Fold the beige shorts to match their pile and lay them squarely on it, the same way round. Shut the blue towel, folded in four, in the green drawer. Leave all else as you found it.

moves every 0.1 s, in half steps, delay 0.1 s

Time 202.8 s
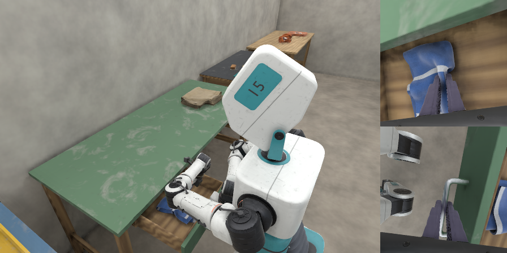C531 R526747431483598512417479551012e560685494 L483745466459591492553531579012e485667403

hold
hold
L502500501500500500540
L503500504501500498540
L505502507504500497540
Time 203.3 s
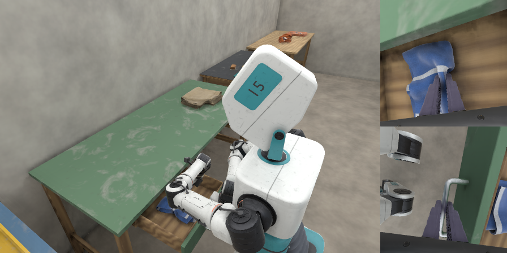C531 R526747431483598512417479551012e560685494 L484745466459591492553531579012e485667403

L508502511505500498540
L510502515506502497540
L511502517507502495524
L509502516507500495500
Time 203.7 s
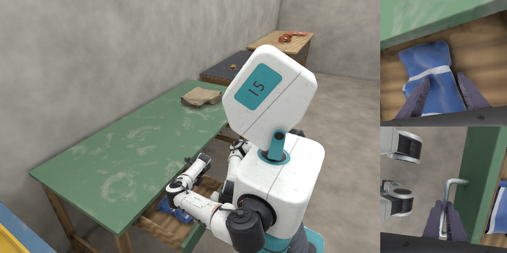C531 R526747431483598512417479551012e560685494 L485746469461592496554527580070e485668403

L508502514506500497500
L506502510504500497500
L505500507504500497500
hold
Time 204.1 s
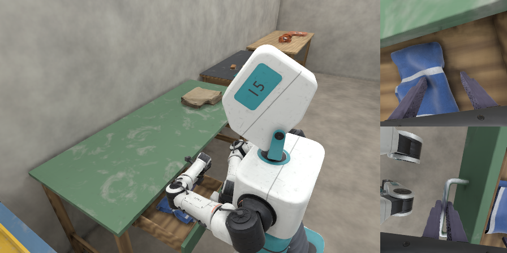C531 R526747430483598512417479551012e560685494 L487746472463593500555522581075e485668403

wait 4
L498500499
hold
hold
hold
L500494500
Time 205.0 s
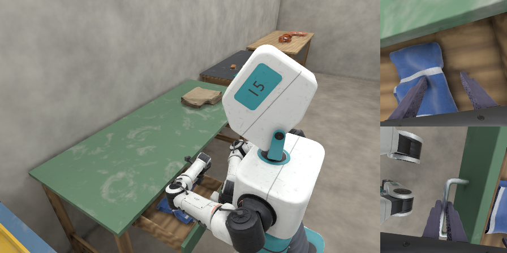C531 R526747430483598512417479551012e560685494 L487746472464593501555520581075e485668403

L500486500501500498500
L502472501502500496500
L504460500505500496500
L507450499506500494500
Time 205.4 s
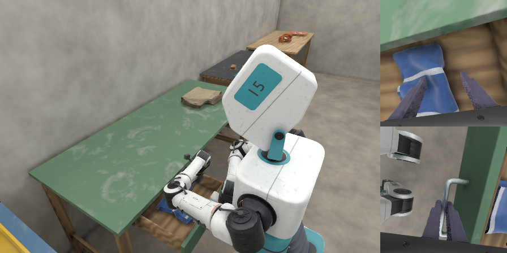C531 R526747430483598512417479551012e560685494 L488742472466594502555518581075e483666402

L505442498506500494500
L505442496507500492500
L500442491508498493500
L496446482508498493500
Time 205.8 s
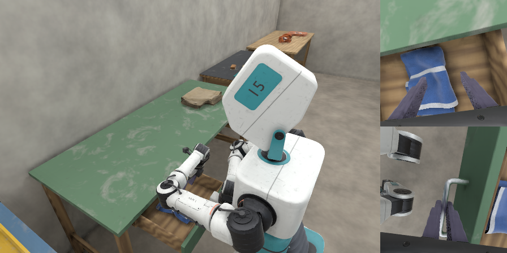C531 R526747430483598512417479551012e560685494 L489729472470595508556511582075e478662399

L493450476507500492500
L492458473506500494500
L491466475506500494500
L492476482
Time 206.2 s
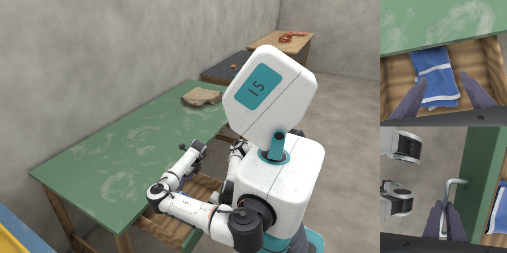C531 R526747430483598512417479551012e560685494 L487718466475596513556503583075e471658391

L495486488501500498500
hold
hold
hold
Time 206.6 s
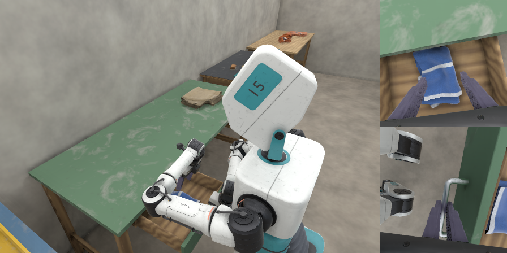C531 R526747430483598512417479551012e560685494 L486716464476596515556501583075e468657387

L497494494500500500540
L491488484501500498540
L481478472499500497540
L476468460496500498540
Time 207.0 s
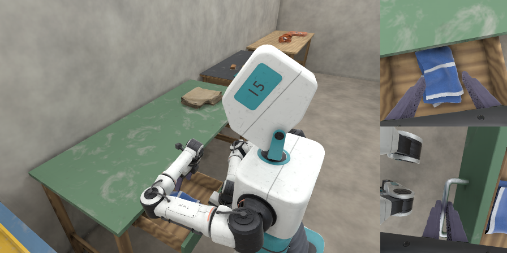C531 R526747430483598512417479551012e560685494 L485714462477596515556501583092e467656386

L470462450496500498525
L468460442499500497500
L466460436497500496500
L467462434497498496500
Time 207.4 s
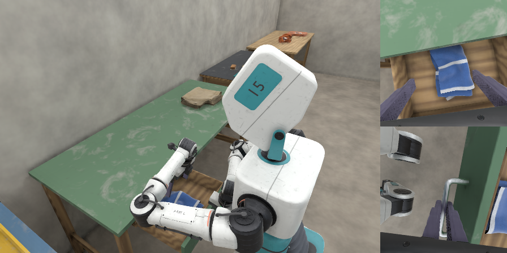C531 R526747430483598512417480551012e560685494 L478705450479597514556501583128e461653375

L469466431497498496500
L469470428497500496500
L469472428497500496500
L470472429495500497500e490468426
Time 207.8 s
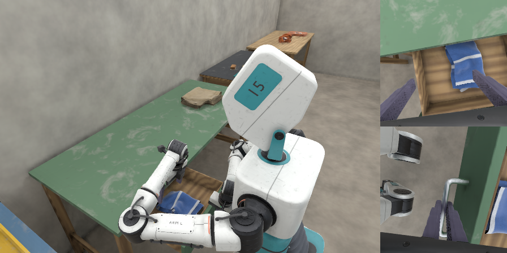C531 R526747430483598512417480551012e560685494 L471697434481597513556500583128e457649360

L471474427495500497500e495458426
L472476426e501472423
L470478425497500496500
L471478427497500496500
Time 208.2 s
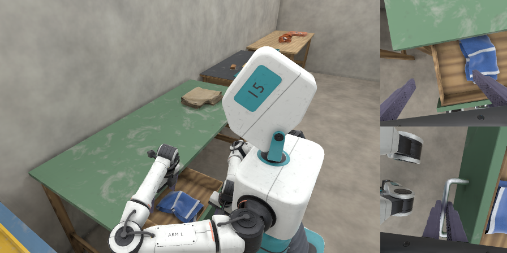C531 R526747430483598512417480552012e560686494 L465692418483598511556501583128e456643342

L476484432497500496500
L480488441
L486494458496500498500
L493498476
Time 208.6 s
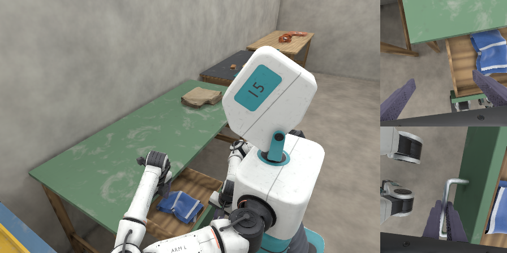C531 R526747430483598511417480552012e560686494 L460688404485598510556500583128e459642326

L495500488
hold
L500500500
hold
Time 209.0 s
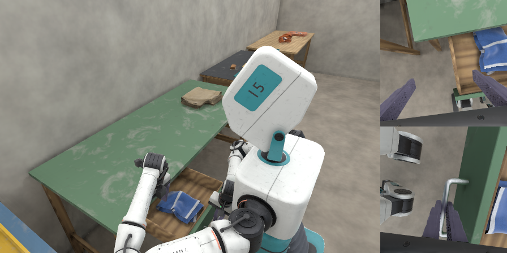C531 R526747430483598511417480552012e560686494 L459688401486599509556501583128e460642323

hold
R493502501
R486502504
R476502510
R468502517
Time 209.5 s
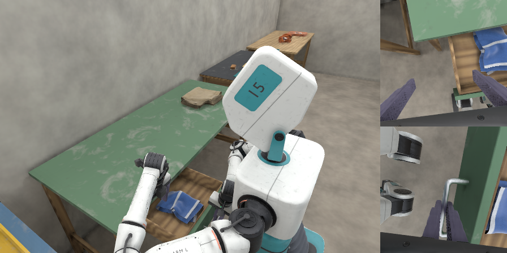C531 R526747431483598511417480551012e560686494 L459688401486599509556501583128e460642324

R459502521
R454502525
R451502528501502503500
R451502528
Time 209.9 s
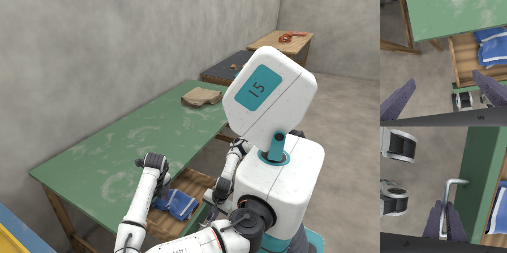C531 R518747435484598511417480551012e560683496 L459688401485599509556501583128e460642324

R451502528
R451502528
R451500528
R451500528
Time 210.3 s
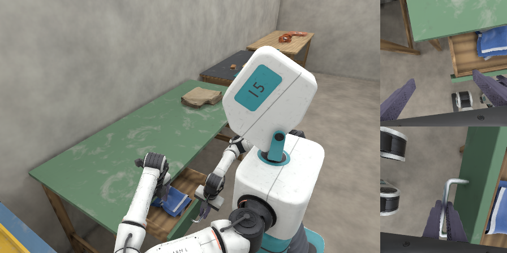C531 R509747441484598511417480552012e559680498 L459688401485599509556501583128e460642324

R451500528
R451500528
R451500528
R451500528
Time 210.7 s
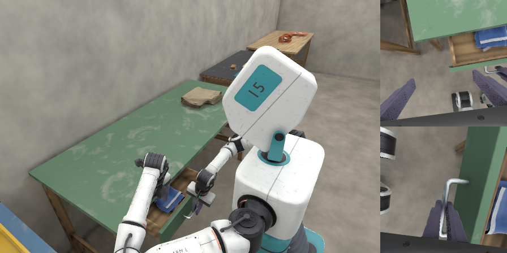C531 R500747447484598511417480552012e557677498 L459688401485599509556501583128e460642324

R450500530
R451500528
R452500529
R452500529
